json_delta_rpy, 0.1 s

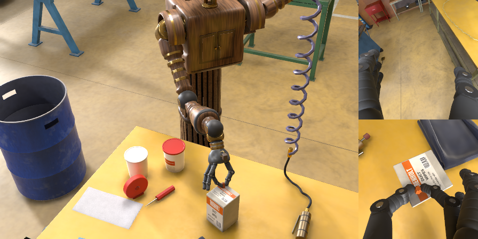R 802 -237 196, 64 -8 -76, 0 -99 10, 8, tips 0 -15 144, 23 78 145, 0 11 146, -23 77 145. L 456 632 713, 61 62 -50, 53 -78 -33, 126, tips 0 76 145, 23 -74 147, 0 -74 147, -23 -74 147. Camera 1875 -729 1493, -75 22 -63, 31 95 -4

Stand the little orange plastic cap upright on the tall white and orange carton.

{"right": {"position": {"x": 0.2, "y": -1.1, "z": 0.0}, "grip": 0.00, "thumb": {"thumb_x": 0.0, "thumb_y": -3.5, "thumb_z": 2.1}, "middle": {"middle_x": 0.0, "middle_y": 5.6, "middle_z": 3.1}}, "left": {"position": {"x": 1.8, "y": -0.4, "z": -0.6}}}
